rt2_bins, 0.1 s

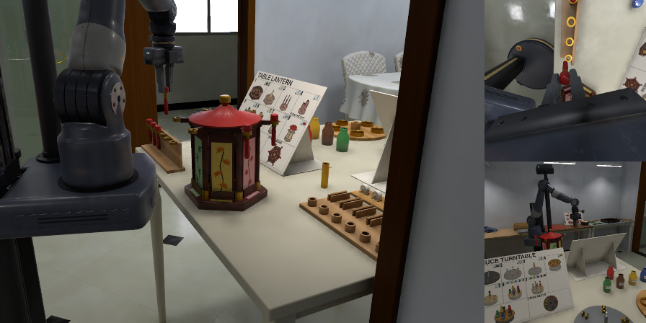R 203 431 260, -1 0 -100, 78 62 0, 18. Base. Camera 216 -892 483, 16 93 -33, 99 -16 1

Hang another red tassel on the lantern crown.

0 131 111 135 128 128 128 231 128 128 128
